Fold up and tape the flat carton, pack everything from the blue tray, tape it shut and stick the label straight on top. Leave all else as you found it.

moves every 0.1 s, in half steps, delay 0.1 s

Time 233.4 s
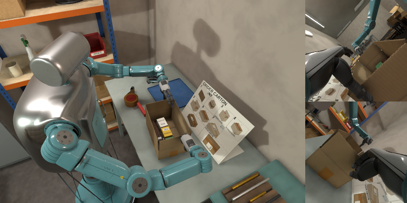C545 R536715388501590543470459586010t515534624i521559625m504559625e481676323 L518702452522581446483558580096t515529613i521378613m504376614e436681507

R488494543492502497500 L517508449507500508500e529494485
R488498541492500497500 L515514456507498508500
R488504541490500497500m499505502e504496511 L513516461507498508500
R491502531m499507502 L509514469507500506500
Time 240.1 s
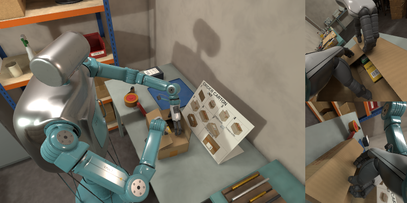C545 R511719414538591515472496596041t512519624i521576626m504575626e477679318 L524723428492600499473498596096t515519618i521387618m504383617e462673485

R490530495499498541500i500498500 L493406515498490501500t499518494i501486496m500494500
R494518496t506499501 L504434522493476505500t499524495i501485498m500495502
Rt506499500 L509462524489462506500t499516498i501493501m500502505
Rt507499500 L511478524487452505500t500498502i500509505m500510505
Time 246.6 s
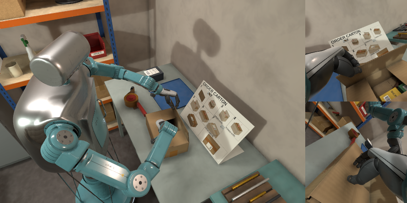C545 R508724413513598514471490595040t516519624i521574626m504575626e478679322 L527708449532588464406523474000t516459624i520447625m507447626e433683507

L460526485510500464500m498516491
Rt506497501 L463532486509500467500
R494516496501502502500 L465536487508502469500
Rt506497500 L470540490507500474500e441538473
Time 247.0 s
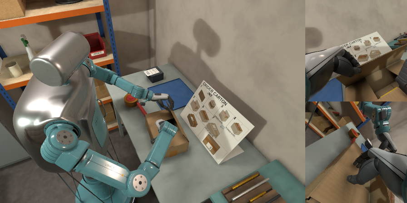C545 R508724413513598514471490595040t516519625i521574626m504575626e478679322 L520711446555578470416549476000t515459624i520447625m504447626e420692505

Rt506497500 L473540491507500480500t505472486i500517491m502512494e449532472
L477532491503500497500t502490497i500506498m501504499
L484524491497500514500t501500500i501499500m501500500
L488520492491500527500t500501500i501498501m499500500
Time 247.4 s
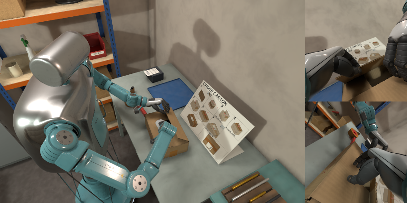C545 R508724413513598514472490595040t516520624i521574626m504575626e478679321 L515715445565571473424562479000t514460624i519447624m503445626e410697500

Rt506497501 L489520493490500536500t501499499i501500500m500502499
L489522493490500540500t501499499i500500499m500503498
L490524495488500543500t501499499i500498499m500503498
L490530495488500543500t502504499i500491500m500498497
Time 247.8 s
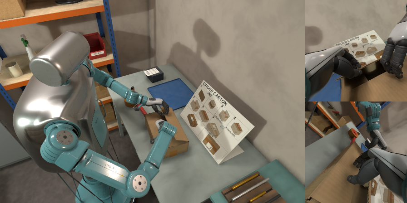C545 R508724413513598514472490595040t516520624i521574626m504575626e478679321 L513718444550581469414544476007t513465625i520446625m503438628e415694504

L492532495487500545500t502499499i500495501m501504497
L495532498487500545500t502504499i500491501m502501496e542476510
L497530499488502543500t501510500i501489501m502496497
Rt505496501 L498522501494502528500t500514500i501485500m502489497
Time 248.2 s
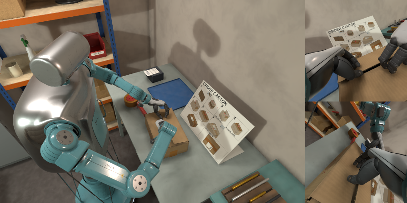C545 R508724413513598514472490595040t516520624i521574626m504575626e478679321 L510723443525589461405515473016t515467624i520438625m503434626e422689506

Rt505496500 Li501491500m501489499
Lt499507500m500489501
Lt499506500i500499500
Rt506496501 Lm499493502
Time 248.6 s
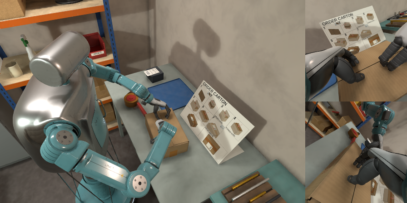C545 R508724413513598514472490595040t515520624i521574626m504575626e478679321 L510724443515590459404504474038t516479624i521425625m505426622e425687507

R497494499 L500486500t499504501m499494503
R497456499 L501450502
R499426498 L503424501t500499500m499499503
R497418499t500498500 L502420499t501493499i500503500m499500501
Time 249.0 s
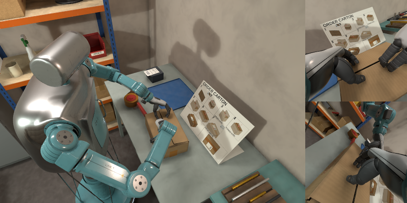C545 R507720413512598514472490595042t520517625i521574626m504575626e479678321 L510720443515590459404503473046t515484625i521425625m505422624e427686508

R500434500t496501500 L499436498t501490499i500505500m500503500
R500458500t495503500 L500458500
R500480500 L501480502t499503500i500497500m500503500
Li500496500
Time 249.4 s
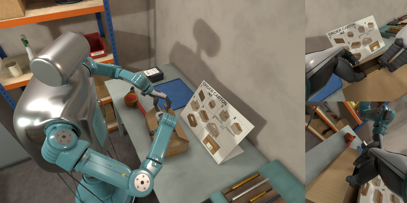C545 R507707413512598514472489595042t517517625i521574626m504575626e482673320 L510706443514590459404503473035t516476624i521429625m504422625e431682509

L500498500
hold
hold
Ri500501500
Rt515508500i501510500m500505501
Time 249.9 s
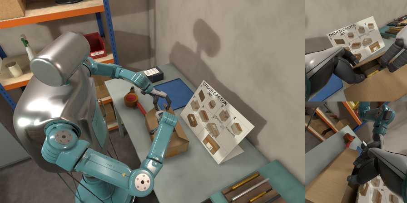C545 R507706413512598515472489595040t516519625i521574626m504575626e482672320 L510705443514590459404503473041t515481624i521425625m504424625e431682509

Rt540527492i502533495m500526503
Rt550547477i504553484m500549497
Rt535561461i505551476m500563482
Rt501562455i503532480m501552473
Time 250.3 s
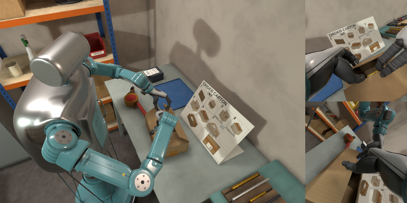C545 R507706413512598515472489595048t563552612i524617617m504613627e482672320 L510705443514590459404503473041t515481624i521425625m504424625e431682509

Rt488541469
Rt492516487i501508492m500508493
Rt497503497i500497502m500496503
Rt502498501i498474512m500477514
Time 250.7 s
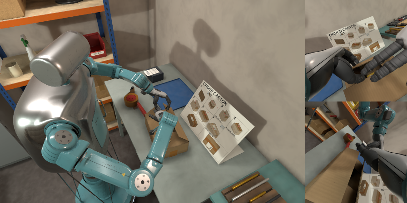C545 R507706413512598515472489595030t561601575i526640599m504652604e482672320 L510705443514590459404503473041t515481624i521425625m504424625e431682509

Rt502496504i497451510m500454514
Rt503495504i498453501m500445503
Ri499468493m500458494
Rt502498501
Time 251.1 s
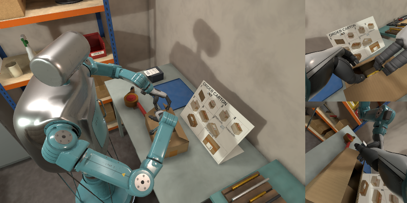C545 R507706413512598515472489595000t563597578i523589609m504597617e482672320 L510705443514590459404503473041t515481624i521425625m504424625e431682509

Rt501499501m500493496
Ri500499499
R499496498500504500500 L499500498500504500500t500501500i500499500m500499500
R497476482507520497500 L498496484507524497500
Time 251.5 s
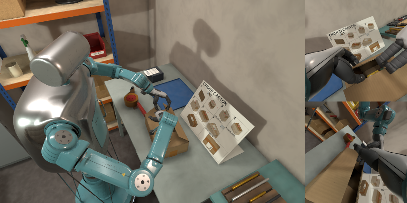C545 R507706413512598515472489595000t565596579i523580605m504584611e482672320 L510705443514590459404503474041t515481624i521425625m504424625e431682509

R494452468517538494500 L495490470516546496500
R489440459526546490500 L492488462519558493500e527468509
R488438462532546488500 L490488463518560491500
R494444468539540483500 L489490466516560492500
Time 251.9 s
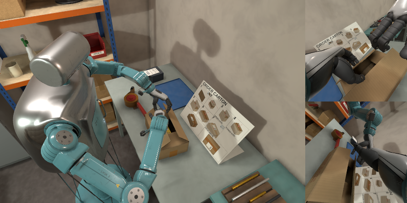C545 R506696406522595523498477597000t565596579i523580605m504584611e478673308 L508704437505594465401508507043t515482624i521424625m504424625e435678510

R499452470542532480500 L491492465514560492500
R504462471545522477500 L490496463514562492500
R506470470548514475500 L488498464514562491500
R506476472551506476500 L489498466513562489500
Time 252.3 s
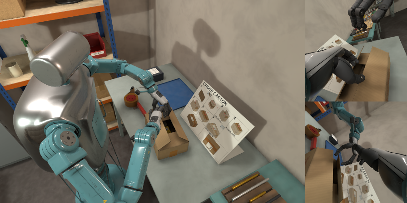C545 R507685401542579544511447584000t565596579i523580605m504584611e465678295 L506703430497597476414510550043t515482624i521424625m504423625e441673510

R506478470552502480500 L489498466511562489500
R510476464553500488500 L490498468511562489500
R514474458557502498500 L488500468511562489500
R515474456557502508500 L489502470508562488500
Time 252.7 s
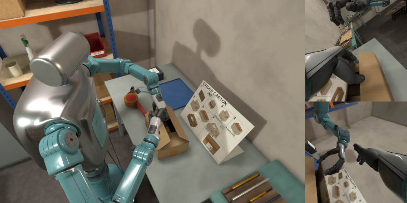C545 R508678395550552569505419558000t564596579i523580605m504584611e452680285 L503702423497599486445510583043t515482624i521424625m504423625e447670506

R515474456556500517500 L487504471507562489500
R514470458552496523500 L487502473507562489500
R511468462549494528500 L488502475504562488500
R510466464548492531500 L488502475502562489500
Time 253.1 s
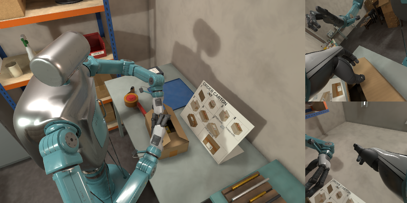C545 R511671387544528585517404523000t564596579i523580605m504584611e449676280 L501703417500600492488508599043t515482624i521424625m504423625e454669500

R511464468547492534500 L489504476503562490500
R517462470544494537500 L489502476503562490500
R519460471542496538500 L490502478501564491500
R521460475541496540500 L490502480501564491500
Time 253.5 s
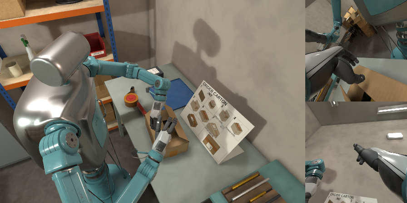C545 R513663380534508594541409493000t564596579i523580605m504584611e448675279 L498703412503600492533506594043t515482624i521424625m504423625e461668491

R523460476539496541500 L490502480499562492500
R524462478539496541500 L490502480499562492500
R525462480539494541500 L490502480499562492500
R526462479539490541500 L491504482497564493500
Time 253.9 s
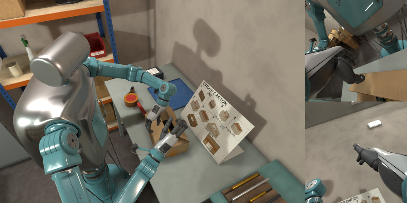C545 R518654375531491595567431471000t564596579i523580605m504584611e446678280 L496704408505599489572504569043t515482624i521424625m504423625e467667480

R529460480541488540500 L491502482498564494500e523478447
R532460482540488538500 L493502481498562494500e523468448
R532458483540486538500 L493502481498562494500e525454452
R535458485542486538500 L494500483497562497500e521452449
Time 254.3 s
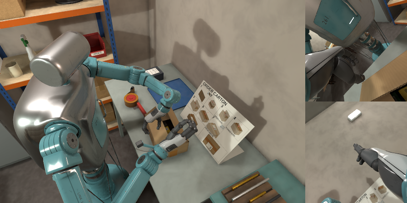C545 R524645371528472592585463463000t564596579i523580605m504584611e447679281 L495704404504599485595501530043t515482624i521424625m504423625e472662469

R534462487539486534500 L492498486497558499500e517454449
R522476491525492521500 L496498491497538499500e509470467
L499500496e504488488
R502500499501500502500
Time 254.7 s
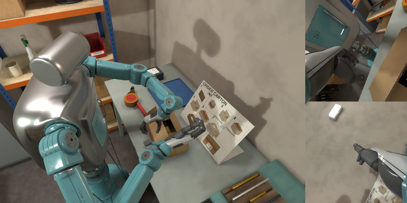C545 R530637368527457586593489465000t564596579i523580605m504584611e451677283 L493704401499598483600500496043t515482624i521424625m504423625e475653459

hold
hold
B501501503
B502504513
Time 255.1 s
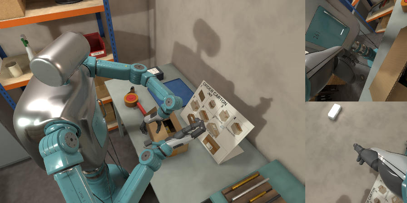C545 R530637369527457586593490465000t564596579i523580605m504584611e451677283 L493704401499598483600500496043t515482624i521424625m504423625e476653459

B504509528
L501500502500500500500 B507513542
R500500506 B509517553
L501500502 B510520562
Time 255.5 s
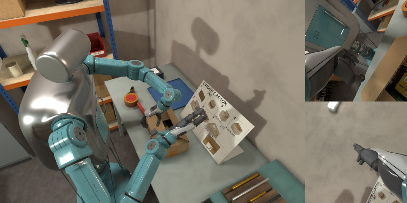C545 R533637386519457588596489474000t564596579i523580605m504584611e461677291 L494704415501598483600500506043t515482624i521424625m504423625e472653469

B510521568
B510522571
B510523571
B510522568
